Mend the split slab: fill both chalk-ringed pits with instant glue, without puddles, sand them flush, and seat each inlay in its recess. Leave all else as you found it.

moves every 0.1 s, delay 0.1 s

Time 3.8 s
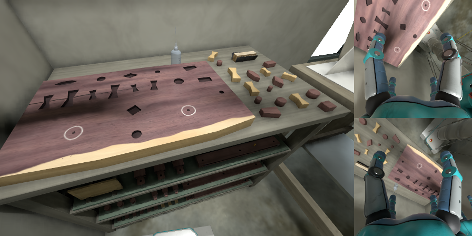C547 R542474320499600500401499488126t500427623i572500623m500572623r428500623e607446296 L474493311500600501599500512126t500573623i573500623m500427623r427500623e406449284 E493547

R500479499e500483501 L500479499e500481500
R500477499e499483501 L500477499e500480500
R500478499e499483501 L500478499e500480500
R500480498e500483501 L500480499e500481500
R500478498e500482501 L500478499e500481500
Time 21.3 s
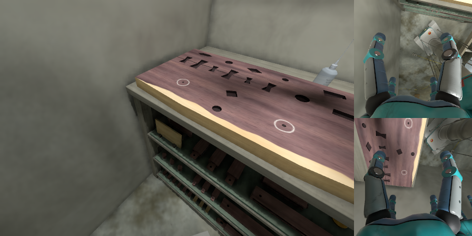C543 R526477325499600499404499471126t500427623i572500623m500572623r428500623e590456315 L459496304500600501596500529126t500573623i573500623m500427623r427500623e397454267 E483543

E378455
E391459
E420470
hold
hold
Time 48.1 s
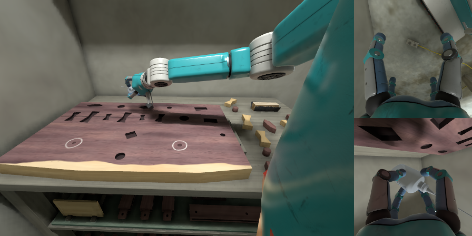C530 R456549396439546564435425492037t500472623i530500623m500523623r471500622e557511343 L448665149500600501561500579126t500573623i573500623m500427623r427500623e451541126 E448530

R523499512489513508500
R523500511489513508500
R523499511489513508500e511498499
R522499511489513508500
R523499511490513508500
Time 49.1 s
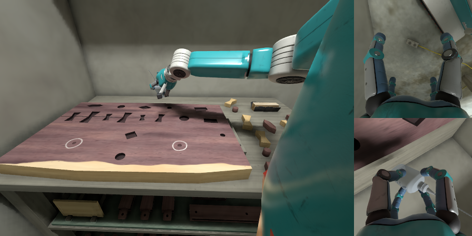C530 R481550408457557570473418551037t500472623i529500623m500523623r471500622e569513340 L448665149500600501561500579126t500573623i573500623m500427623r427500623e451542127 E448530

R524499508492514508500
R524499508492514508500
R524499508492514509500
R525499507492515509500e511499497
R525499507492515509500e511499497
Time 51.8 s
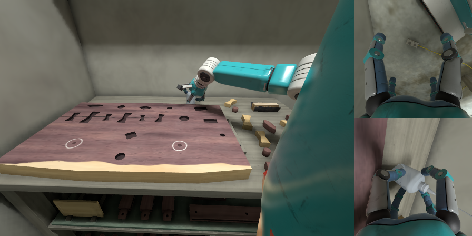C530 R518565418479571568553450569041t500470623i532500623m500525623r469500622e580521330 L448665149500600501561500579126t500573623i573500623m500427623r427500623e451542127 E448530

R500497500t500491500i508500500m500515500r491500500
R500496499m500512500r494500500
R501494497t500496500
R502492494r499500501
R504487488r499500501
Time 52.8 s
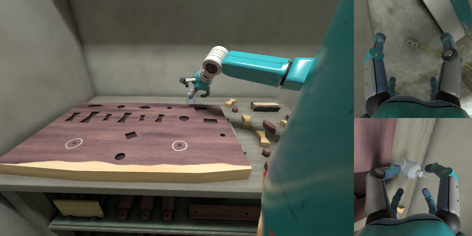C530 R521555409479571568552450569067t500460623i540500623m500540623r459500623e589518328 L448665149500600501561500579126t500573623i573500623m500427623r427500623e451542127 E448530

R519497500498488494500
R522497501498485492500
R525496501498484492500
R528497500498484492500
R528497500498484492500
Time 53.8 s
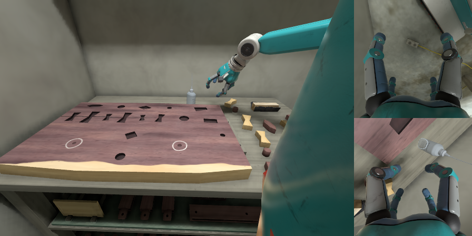C530 R546551408468582548494448585067t500460623i540500623m500540623r459500623e608490328 L448665149500600501561500579126t500573623i573500623m500427623r427500623e451542127 E448530

R525496501498483492500
R525496501498483492500
R525496500498484491500
R525496500498484491500
R525497501498484492500
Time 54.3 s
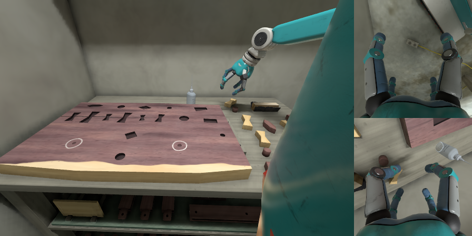C530 R560549408468588535461454580067t500460623i540500623m500540623r459500623e610484328 L448665149500600501561500579126t500573623i573500623m500427623r427500623e451542127 E448530

R524496501498484492500
R524496500498483492500
R525496500498484492500
R525496501498484491500
R525496501498484491500
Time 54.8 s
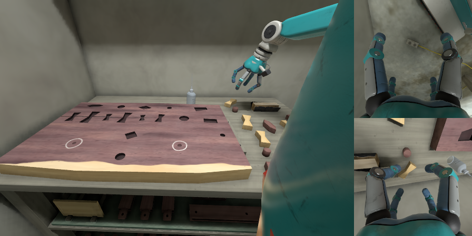C530 R574548408473594523432465564067t500460623i540500623m500540623r459500623e609483329 L448665149500600501561500579126t500573623i573500623m500427623r427500623e451542127 E448530

R525496501498484492500
R525496500497484492500
R525496500498484491500
R525496501498484491500
R526496501498484492500
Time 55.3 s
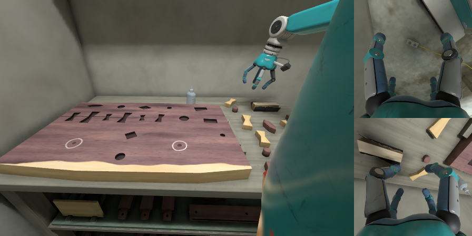C530 R587547408483598512411480541067t500460623i540500623m500540623r459500623e607481331 L448665149500600501561500579126t500573623i573500623m500427623r427500623e451542127 E448530

R527495501498484492500
R525496500498484492500
R522496500498484492500
R518497500498487493500
R514497500499491495500
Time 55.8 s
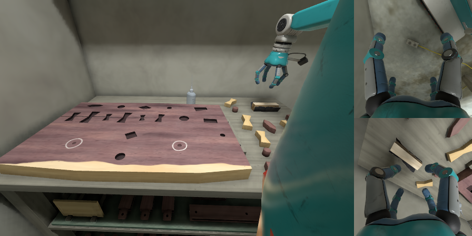C530 R601545408496600505401495512067t500460623i540500623m500540623r459500623e604480334 L448665149500600501561500579126t500573623i573500623m500427623r427500623e451542127 E448530

R507498500500495497500
hold
R500499500
hold
Rt500494500i501500500m500504500r499500500
Rt500496500
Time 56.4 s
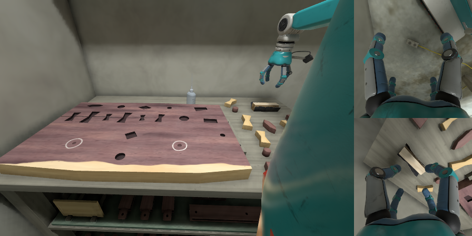C530 R605545408500600504400500503067t500460623i540500623m500540623r459500623e603480334 L448665149500600501561500579126t500573623i573500623m500427623r427500623e451542127 E448530

Rm500504500
Rt500499501m500504500
Rm500504500
Rt500499501m500504500
Rt500498500m500504500
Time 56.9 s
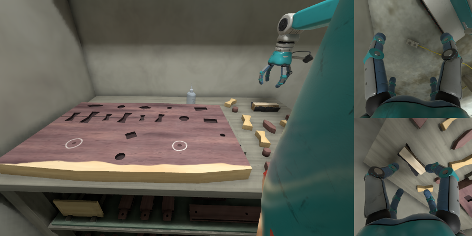C530 R605545408500600505400500503077t500455624i541500623m500546623r459500623e603480334 L448665149500600501561500579126t500573623i573500623m500427623r427500623e451542127 E448530

Rt500498500
Rt500498500m500503500
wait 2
Rt500499500
hold
Rt500494500m500504500
Rt500499500m500501500
Rt500500501
Rt500501501m500500501
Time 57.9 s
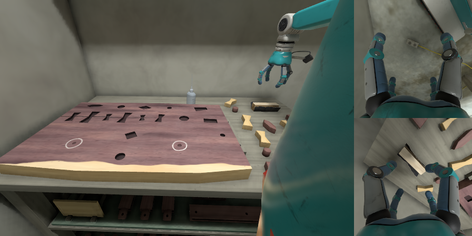C530 R605545408500600505400500503089t500449624i541500623m500552623r459500623e603480334 L448665149500600501561500579126t500573623i573500623m500427623r427500623e451542127 E448530

hold
Rt500498500
Rt500498500m500501500
Rt500498500m500502500
hold
Rt500499500
Rt500499500m500501500
Rm500501500
Rt500499500
Rt500496499m500504499
Rt500499500m500501500
hold
Rt500501501
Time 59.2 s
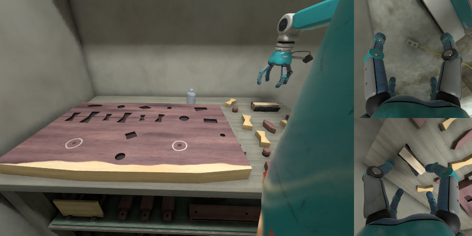C530 R605545408500600505400500503095t500447625i541500623m500555624r459500623e603480334 L448665149500600501561500579126t500573623i573500623m500427623r427500623e451542127 E448530

hold
Rt500499500
hold
Rt500498500m500501500
Rt500499500
hold
Rt500499500
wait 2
R500501500 L500501500
R500507500e500513500 L500507500e504509499
R500515500e500525499 L500515500e506517497
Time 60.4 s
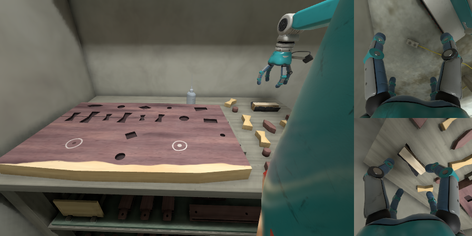C530 R605545408500600505400500503098t500444625i541500623m500556624r459500623e603480335 L448665149500600501561500579126t500573623i573500623m500427623r427500623e451542127 E448530

R500522500e499532499 L501521499e506523500
R500525500e498533500 L501525499e506525506
R500523500e498530500 L500524500e504524505
R500520500e499526500 L500520501e503522500
R500519500e499526500 L500519500e503521499
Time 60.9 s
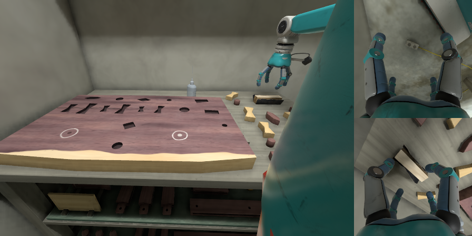C530 R605547408500600504400500503098t500444625i541500623m500556624r459500623e603485334 L449666148500600501561500579126t500573623i573500623m500427623r427500623e454543128 E448530

R500519500e499527500 L500519499e503521500
R500515500e500524499 L499515500e503518495
R500507500e500518499 L500507501e503511492
Le502504495
hold
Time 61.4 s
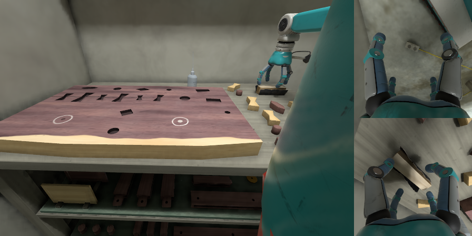C530 R605545408500600504400500503098t500444625i541500623m500556624r459500623e603487334 L449664149500600501561500579126t500573623i573500623m500427623r427500623e455542126 E448530

hold
hold
R502509499499501500500t500501500i498500500m500501499r502500500
R503518498t500507498i495500500m500498499r505500500
R502519499499501500500
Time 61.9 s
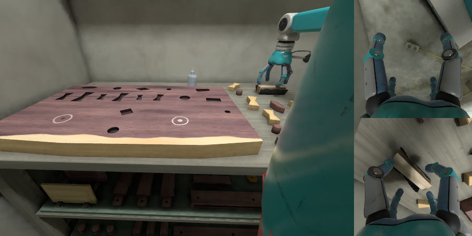C530 R606546408500600504400500504098t500444625i541500623m500556624r459500623e602488334 L449664149500600500561500579126t500573623i573500623m500427623r427500623e455542126 E448530

R501518499t500507499i495500500m500495500r505500500
R501518499t500508500i495500500m500497501r505500500
Rt500509501i495500500m500497501r505500500 L500498501
Ri495500500r505500500
Rt500509501i495500500m500497501r506500500
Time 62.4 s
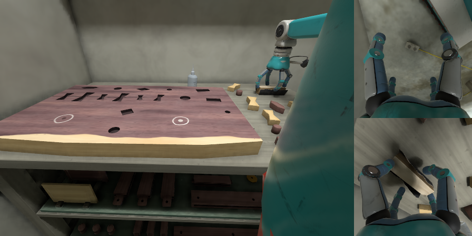C530 R606549409503600504400503504101t500446622i534500623m500561622r466500623e601490335 L449665149500600501561500579126t500573623i573500623m500427623r427500623e456542127 E448530

Rt500509501i495500500m500497501r506500500
Ri495500500r506500500
Rt500504501i495500500m500497501r506500500
Ri495500500r506500500
Ri495500500m500497501r501500500
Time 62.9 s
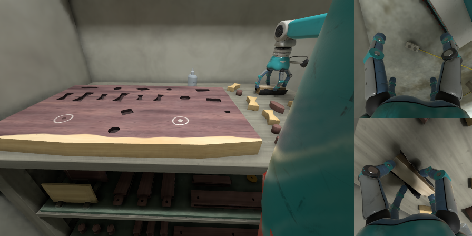C530 R606549409504600504400504505102t500447622i527500623m500562622r473500624e601490335 L449665149500600501561500579126t500573623i573500623m500427623r427500623e456542126 E448530

R500514498i495500500
Ri495500500r500500499
Rt500511501i492500497m500488502r511500496
Rt500512501i492500496r512500496
hold
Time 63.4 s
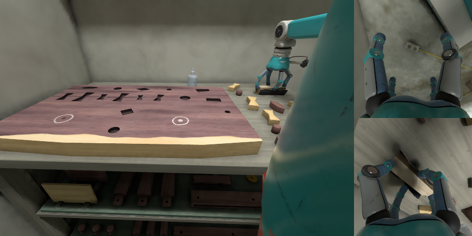C530 R606549409504600504400504505101t500447621i522500623m500561623r475500623e601490335 L449665149500600501561500579126t500573623i573500623m500427623r427500623e456542126 E448530

Rt500512501i493500497m500488501r510500497
R501513498t500513501i491500496m500486501r511500496
R501507498t500514501i490500496m500484501r512500496
R501501498t500515501i489500495m500483501r513500495
R500500498t500516500i487500494m500481501r515500494
Rt500517500i486500494m500480501r516500494
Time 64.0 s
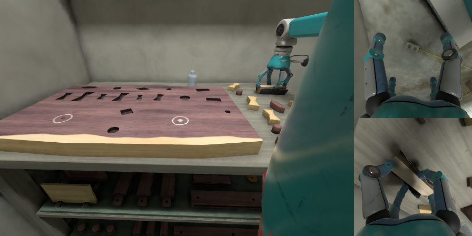C530 R606549408503600503400503504100t500447622i521500622m500560623r476500622e601489334 L449664149500600501561500579126t500573623i573500623m500427623r427500623e455542126 E448530

R500501499t500518499i485500493m500478501r517500493
Rt500519499i484500492m500477501r519500492
Rt500520499i482500491m500475500r520500491
Rt500501501i499500499m500500502r503500498
Rt500496502i509500500m500497503r491500500
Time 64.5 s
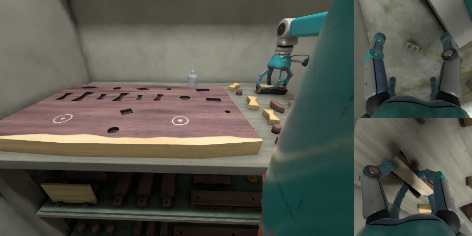C530 R606548408502600503400502504099t500447622i521500622m500560623r477500623e601489335 L448664149500600500561500579126t500573623i573500623m500427623r427500623e455542126 E448530

Rt500498502i507500498m500494503r492500499
Rt500499503i508500499m500494504r492500499
Rt500498502i511500500r489500500
R501504499t500496501i513500501m500499501r488500500
Rt500491500m500507499r490500501
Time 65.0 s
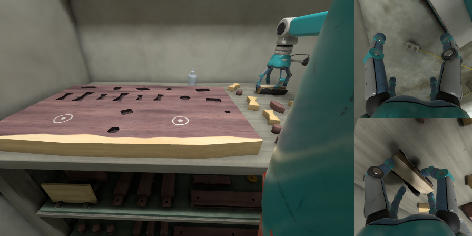C530 R606548408502600503400501504102t500444625i532500622m500560627r466500622e601489335 L449664149500600501561500579126t500573623i573500623m500427623r427500623e456542126 E448530

hold
Rt500487497m500511496r498500500
Rt500484495m500507497
Rt500484494m500505498 L500499500
Rt500488495
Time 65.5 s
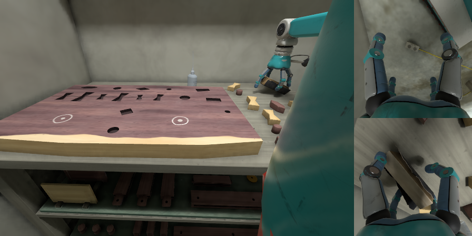C530 R606549408501600503400501504126t500426622i540500622m500570624r459500622e601489334 L448664149500600500561500579126t500573623i573500623m500427623r427500623e455542126 E448530

Rt500496499i501500501m500502500r500500501
Rt500503502m500501500
Rt500507504
Rt500507503
R501498500500500501500t500512503i495500500m500495500r505500500
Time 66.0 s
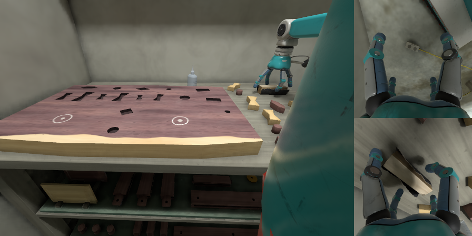C530 R606549408500600503400500504126t500423621i541500623m500572623r458500623e601489334 L448664148500600500561500579126t500573623i573500623m500427623r427500623e455542126 E448530

R503498500
R503502500501499501500t500510501i495500500r505500500
R502508500t500509500i495500500m500497499r505500500
R501510500500500500500t500509500i495500500m500496500r505500500
Rt500502500i495500500m500496500r505500500
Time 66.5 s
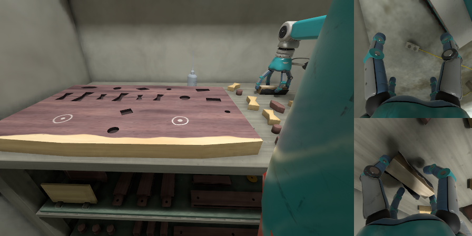C530 R607551408499600504400499504114t500438623i535500623m500566623r464500623e601490334 L448664149500600501561500579126t500573623i573500623m500427623r427500623e455542126 E448530

R500501500i495500500m500496500r505500500
Ri495500500m500501500r505500500
Ri495500500m500501500r505500500
Ri495500500r505500500
Ri495500500r505500500
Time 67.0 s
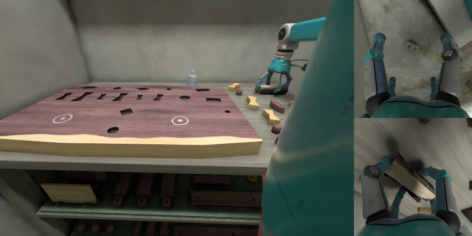C530 R607552408499600504400499504114t500438623i528500623m500565623r471500623e600491335 L448664148500600500561500579126t500573623i573500623m500427623r427500623e455542126 E448530

Ri495500500r505500500
Ri495500500r505500500
Ri495500500r501500500
Rt500519500i485500494m500482503r516500494
Rt500532497i472500483m500462500r530500483
Rt500541493i462500472m500448494r540500472
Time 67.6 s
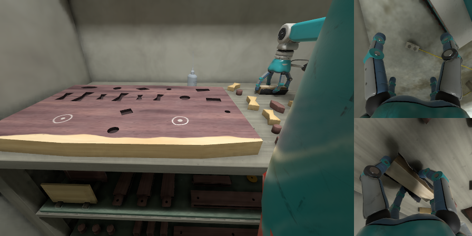C530 R607552408499600503400499504110t500440624i523500624m500564624r475500624e600491335 L448664148500600500561500579126t500573623i573500623m500427623r427500623e455542126 E448530

Rt500538493m500447493
Rt500537494i464500474r538500473
hold
R499491499m500448493
R499476499
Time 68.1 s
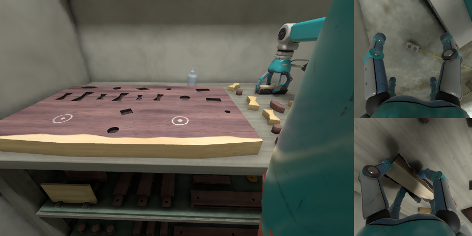C530 R607552408499600503400499504106t500443622i522500622m500563624r477500623e600491335 L448664148500600500561500579126t500573623i573500623m500427623r427500623e455542126 E448530

R493466495
R482463487
R471472479
R463486473
R458496469
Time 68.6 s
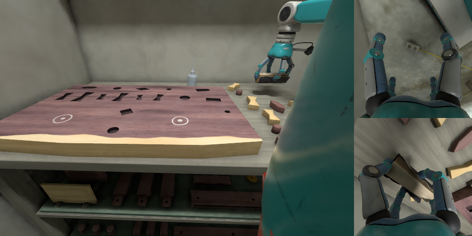C530 R597537401499600504400499504106t500443622i522500622m500563624r477500623e608484329 L448664148500600500561500579126t500573623i573500623m500427623r427500623e455542126 E448530

R457498469
R458499469i464501474m500449493r537501473
R458500470i464501474r537501473
R457499470i464502474r537502473
R457499469i464502474r537502473e500500500
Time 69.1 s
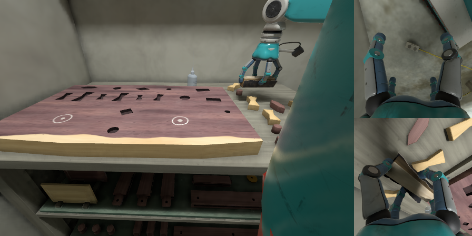C530 R574536384500600504400500504106t500443622i522500622m500563624r477500623e614487322 L448664148500600500561500579126t500573623i573500623m500427623r427500623e455542126 E448530

R457499469i464502474r537502473e498499503
R458498470i464502475r537502474e495501506
R458498470i464502475r537502474
R458498470i464502475r537502474
R458498470i464502475r537502474
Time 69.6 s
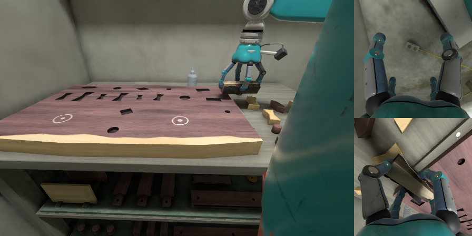C530 R551536367500600503400500504106t500443622i522500622m500563624r477500623e612487325 L448664148500600500561500579126t500573623i573500623m500427623r427500623e455542126 E448530

R458498470500500501500i464502475r537502474
R458499470i464502475m501450494r537502474
R458499470i464503475m501450494r537503474
R458498470i464503475m501450494r537503474
R458498470i464503475m501450494r537503474e465516521
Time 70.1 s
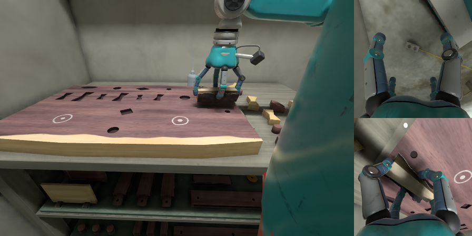C530 R527536350500600503400500504106t500443622i522500622m500563624r477500623e600486335 L448664148500600500561500579126t500573623i573500623m500427623r427500623e455542126 E448530

R458498470i464503475m501450494r537503474e459523519
R457498470i464503475m501450494r537503474e456512521
R462500473i464503475m501450494r537503474e459501519
R471504478i464503475m501450494r537503474e466507511
R481504486i464503475m501450494r537503474e478510505
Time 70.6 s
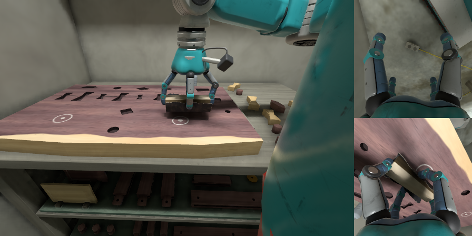C530 R505536335500600503400500504106t500443622i522500622m500563624r477500623e578492347 L449664148500600500561500579126t500573623i573500623m500427623r427500623e456542126 E448530

R492501494499500501500i464503475m501450494r537503474e492506501
Ri464503475m501450494r537503474
Ri464503475m501450494r537503474
Ri464503475m501450494r537503474
R500499500i464504475m501450494r537504474
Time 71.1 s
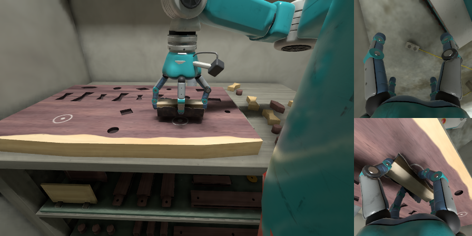C530 R502538332499600502400499504106t500443622i522500622m500563624r477500623e572495348 L448664148500600500561500579126t500573623i573500623m500427623r427500623e455542126 E448530

Ri464504475m501450493r537504474
Ri464504475m501450493r537504474
Ri464504475m501450493r537504474
R500504500i464504475m501450493r537504474
R500512500i464504475m501450493r537504474
R501515500501500499500i464504475m501450493r537504474
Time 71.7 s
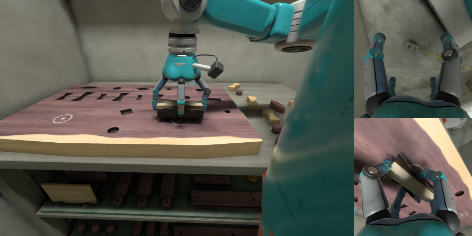C530 R502539332499600502400499504106t500443622i522500622m500563623r477500623e572496348 L448664148500600500561500579126t500573623i573500623m500427623r427500623e455542126 E448530

R501512499t500536495i464504476m501450494r537504475
R500507499i464504476m501450494r537504475
Ri465504476m501450494r537504475
Rt500538494i465500475m500449494r537500474
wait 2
R485506500
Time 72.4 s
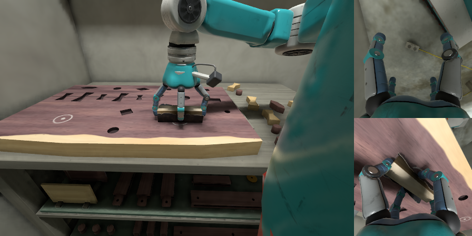C530 R502542332499600503400499504106t500443622i522500622m500563623r477500623e572498347 L448665149500600501561500579126t500573623i573500623m500427623r427500623e455542126 E448530

R474506500e473507505
R493506500499500499500e494493504
R522506500498500499500e525484499
R540506499
R539506498
